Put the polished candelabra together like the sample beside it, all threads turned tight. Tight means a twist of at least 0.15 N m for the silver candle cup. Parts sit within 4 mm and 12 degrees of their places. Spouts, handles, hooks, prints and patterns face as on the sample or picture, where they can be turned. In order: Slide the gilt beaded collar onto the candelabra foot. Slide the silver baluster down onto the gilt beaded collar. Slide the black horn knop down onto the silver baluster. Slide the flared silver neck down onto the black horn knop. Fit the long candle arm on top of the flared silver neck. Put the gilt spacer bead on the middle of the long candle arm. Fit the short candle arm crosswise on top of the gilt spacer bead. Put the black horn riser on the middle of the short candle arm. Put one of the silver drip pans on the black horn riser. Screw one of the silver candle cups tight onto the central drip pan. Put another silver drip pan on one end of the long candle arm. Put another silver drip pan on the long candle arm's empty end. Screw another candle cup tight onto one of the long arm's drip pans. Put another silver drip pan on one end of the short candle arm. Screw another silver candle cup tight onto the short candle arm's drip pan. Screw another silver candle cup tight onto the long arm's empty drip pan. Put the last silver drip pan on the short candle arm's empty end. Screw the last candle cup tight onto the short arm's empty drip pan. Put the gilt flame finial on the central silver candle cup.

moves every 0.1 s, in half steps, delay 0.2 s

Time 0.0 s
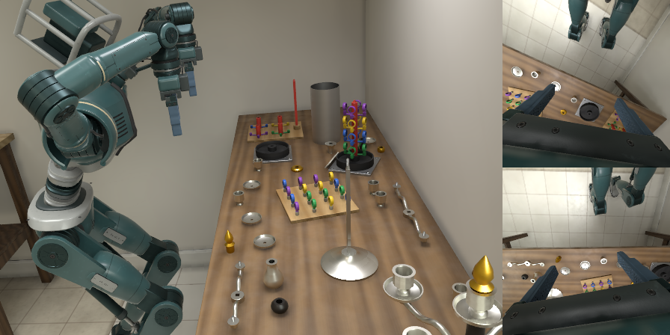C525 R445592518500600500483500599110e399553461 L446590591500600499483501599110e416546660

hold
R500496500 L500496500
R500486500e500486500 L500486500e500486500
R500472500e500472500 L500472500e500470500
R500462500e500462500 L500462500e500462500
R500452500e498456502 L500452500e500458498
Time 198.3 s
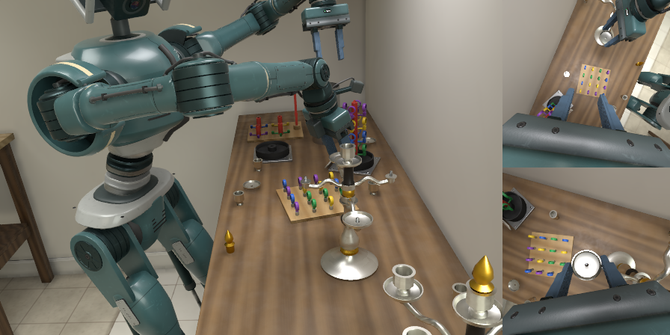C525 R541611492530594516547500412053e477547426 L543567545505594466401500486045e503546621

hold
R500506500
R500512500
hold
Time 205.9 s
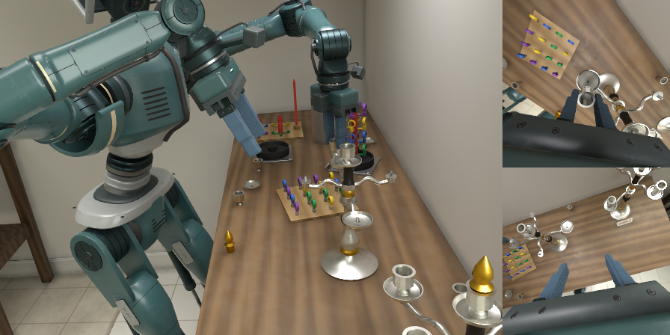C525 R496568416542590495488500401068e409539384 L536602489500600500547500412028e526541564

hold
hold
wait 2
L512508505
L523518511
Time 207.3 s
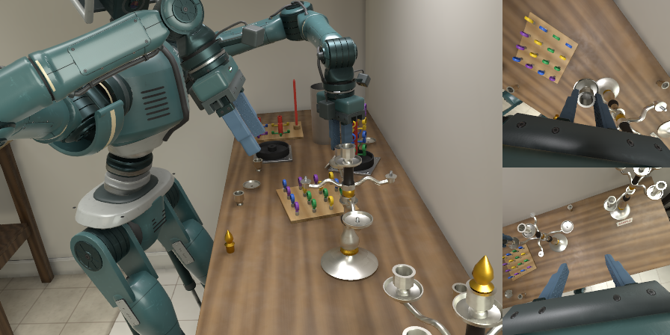C525 R496567416542590495488500401068e409539384 L539607491500600500547500412028e526544566

L498502498
hold
hold
hold
L498502502
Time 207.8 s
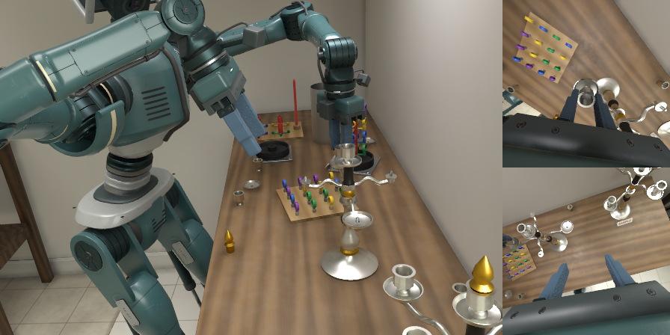C525 R496568416542590495488500401068e409539384 L539607491500600500547500412028e526544566

L498502504
hold
hold
hold
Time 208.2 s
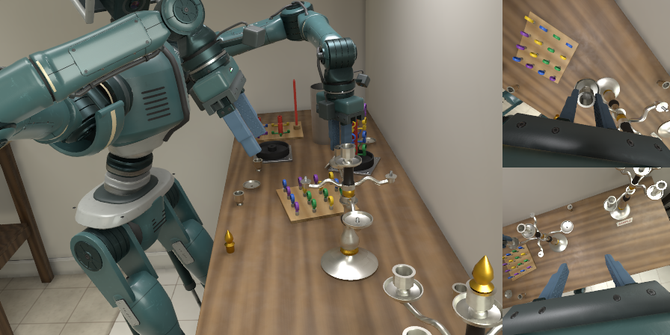C525 R496568416542590495488500401068e409539384 L539607492500600499547499412028e526544566

L500504502
L500508502
hold
hold
L498502502502506500500
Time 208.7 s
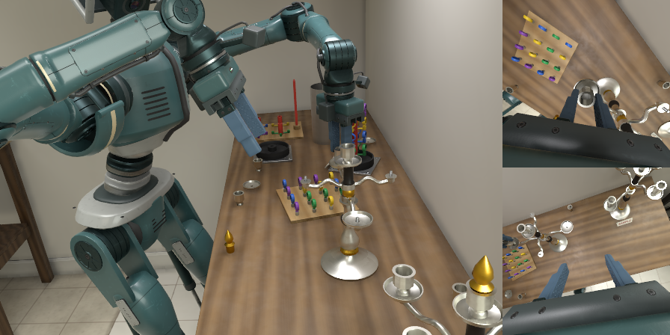C525 R496568416542590495488500401068e409539384 L539608491500600499547499412029e527544566

L498502502502544500500
L498502502500584500500
L498502504500602500500
L500502504502606500500
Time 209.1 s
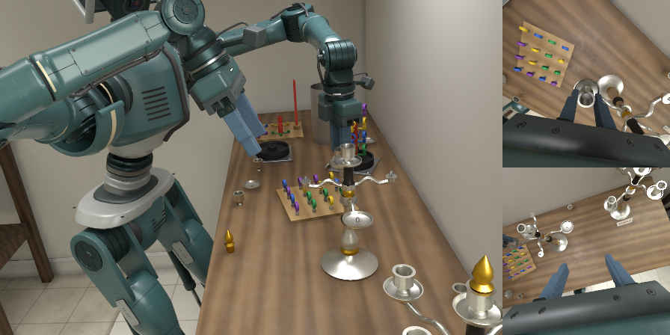C525 R496568416542590495488500401068e409539384 L539608491500600499516499401028e527545566

L500502502502608502500
L500502504502606502500e502506498
L500502504502606500500
L500502504502606500500
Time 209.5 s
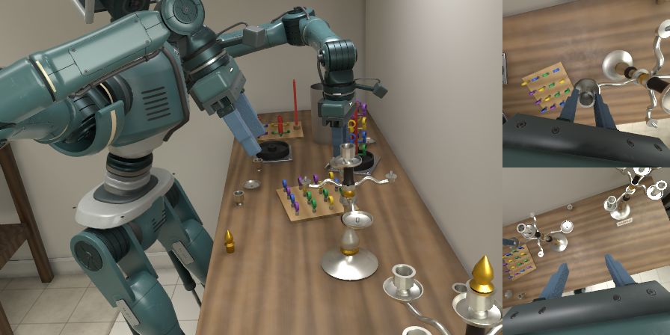C525 R496567416542590495488500401068e409538384 L539608491500600499440499420028e527548566

L500502504502606500500
L500502504502606500500
L500502504502604500500
L500502504502604500500
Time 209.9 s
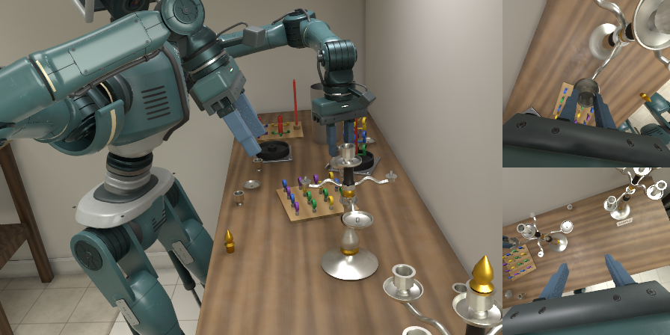C525 R496568416542590495488500401068e409538384 L539608491500600499401500488028e528549567

L500502504502606500500e500500500
L500502504502606500500
L500502504502606500500
L500502504502606502500
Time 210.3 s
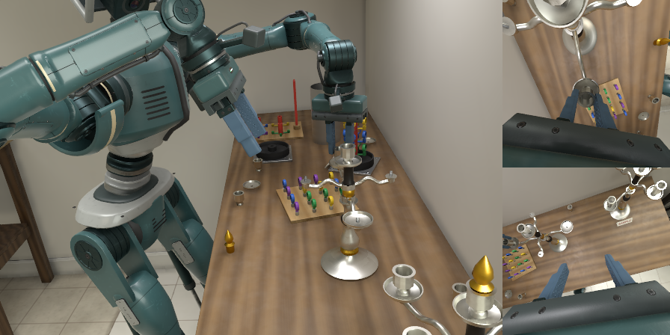C525 R496568416542590495488500401068e409538384 L539608491500600499422501563028e528550567

L500500504502606502500
L500500504502606500500
L500500504502606500500
L500500504502606500500
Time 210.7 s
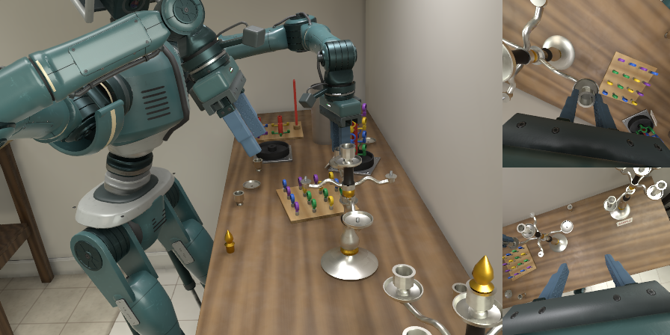C525 R496568416542590495488500401068e409538384 L539608491500600499492501600028e528552567

L500500504502606500500
L500500504504606500500
L500500504504606500500e500500496
L500500504502598500500
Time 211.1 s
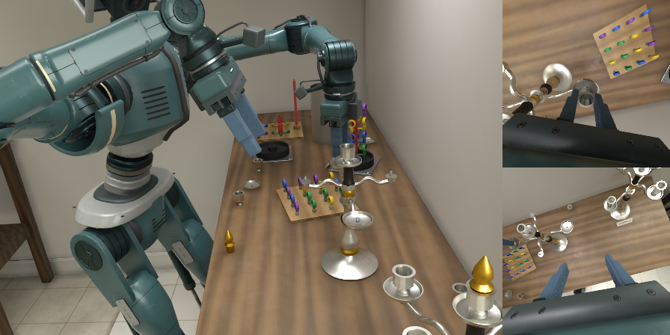C525 R496568416542590495488500401068e409538384 L539608491500600499566501575028e528554567

L500500504502562500500
hold
hold
hold
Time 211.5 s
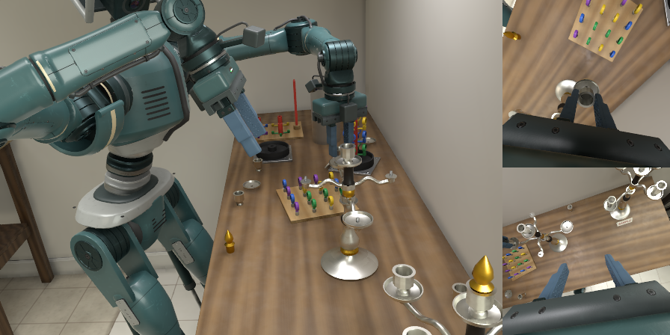C525 R496568416542590495488500401068e409538384 L539608491499600499593501536028e528554567

L500500504502500500511
hold
hold
L500500498
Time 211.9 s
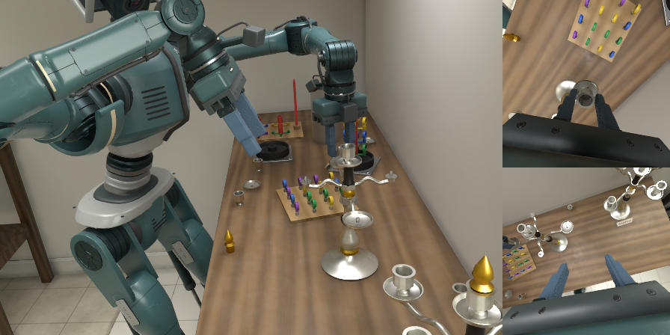C525 R496567416542590495488500401068e409538384 L539609492499600499593501536039e528554567

L500500498500478498500
L500500500500436498500
L500500500500408500500e498490502
L500500500500398500500
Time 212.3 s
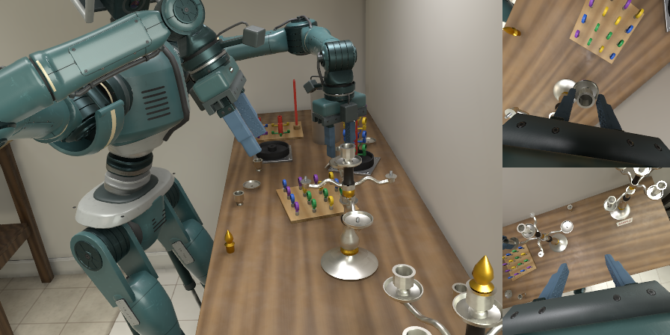C525 R496568416542590495488500401068e409538384 L539609492500600500583500556039e528554567

L500500500500398500500
L500500500500398500500
L500500500500398500500
L500500500500398498500
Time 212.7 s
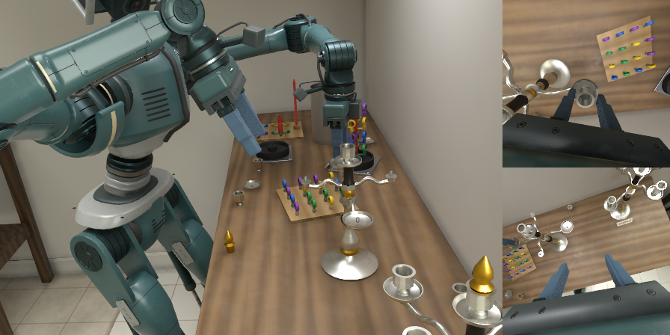C525 R496567416542590495488500401068e409539384 L539609492500600500519500598039e528552567

L500500500500398498500
L500500500498398498500
L500500500498398500500e500490498
L500500500500398500500
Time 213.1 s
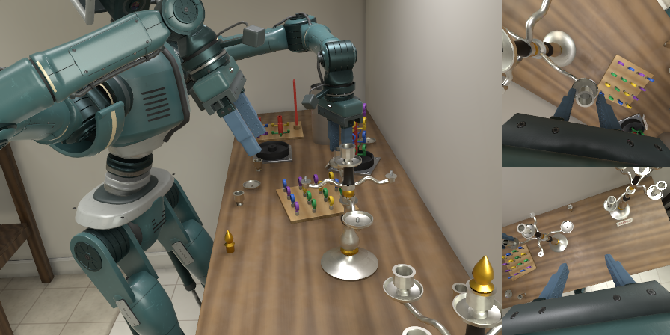C525 R496568416542590495488500401068e409539384 L539609492500600500445500583039e528552567

L500500500500398500500
L500500500500398500500
L500500500500398498500
L500500500500398498500
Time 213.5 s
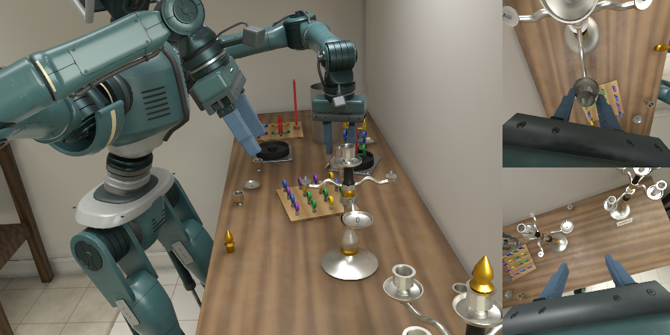C525 R496568416542590495488500401068e409539384 L539609492499600500402499520039e528550567

L500500500500398500500e498488500
L500500500500398500500
L500500500500398498500
L500500500500398498500
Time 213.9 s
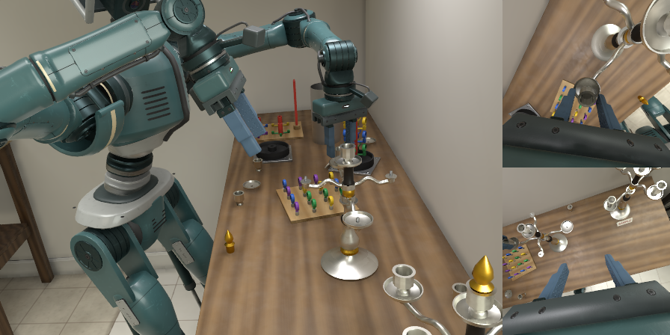C525 R496568416542590495488500401068e409539384 L539609492500600500416500445039e527548566

L500500500500398500500
L500500500498398500500
L500500500500398498500e498488500
L500500500500398500500
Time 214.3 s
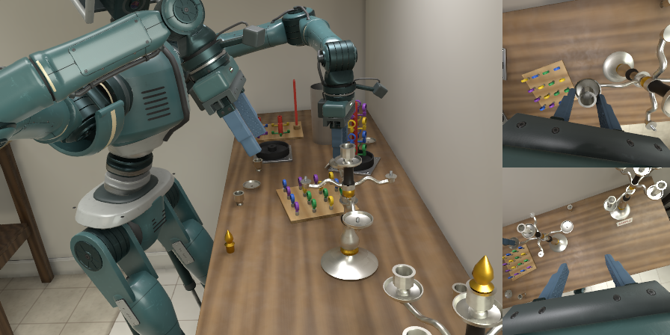C525 R496568416542590495488500401068e409539384 L539609492500600500480499402039e527547566

L500498498500398500500
L500500500500398500500
L500500500500422498500
L500500500500464500500
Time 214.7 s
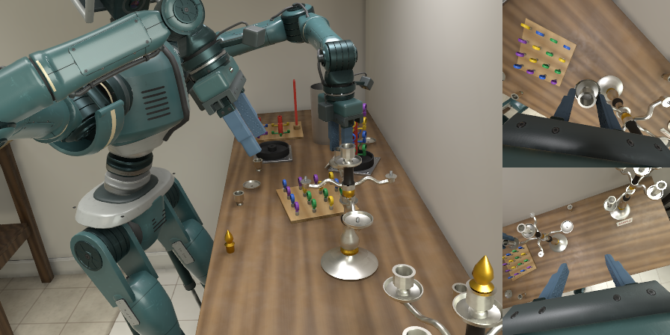C525 R496568416542590495488500401068e409538384 L539609492500600500555500416039e527545566

hold
L500500500500500500500
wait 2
L500500500500500500461
hold
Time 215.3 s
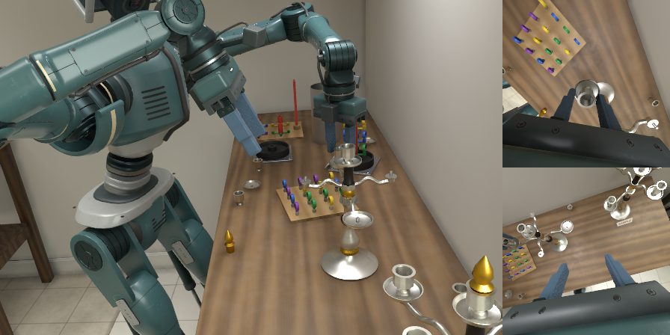C525 R496568416542590495488500401068e409538384 L539609492500600500568500426039e527545566

hold
hold
hold
hold
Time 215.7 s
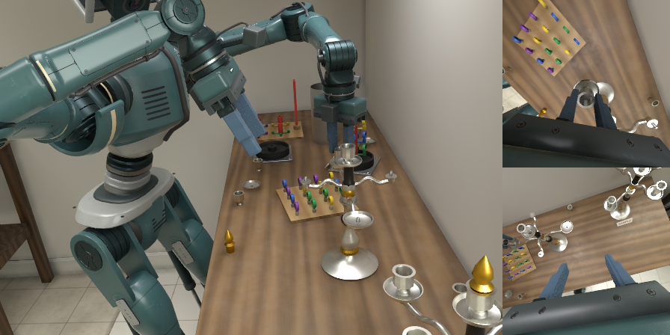C525 R496568416542590495488500401068e409538384 L539609492500600500568500426029e527545566

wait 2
L498500502500524500500
L498500502500566500500e500500500
L498500502502594500500
L498500502502602500500
L498500502502604502500
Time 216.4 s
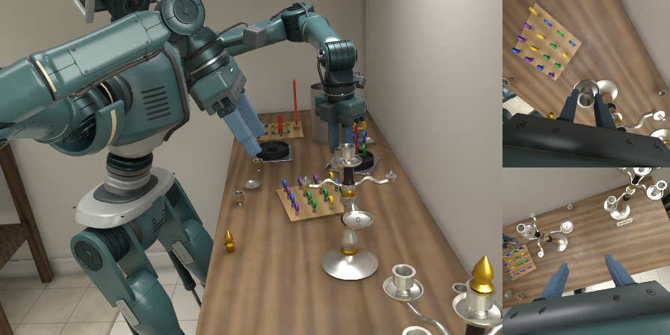C525 R496568416542590495488500401068e409539384 L539609491500600499541499409029e527545566

L498500502502604502500
L498500502502602502500
L498500504502602500500
L498500504502604500500
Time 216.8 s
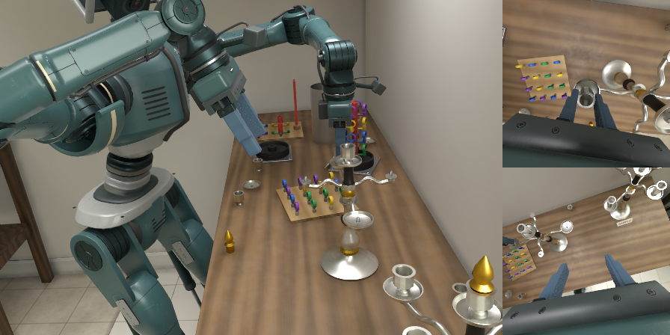C525 R496568416542590495488500401068e409539384 L539609491500600499464499407029e527548566

L500500504502604500500e500500500
L500500504502602500500
L500500504502602500500
L500500504502604500500
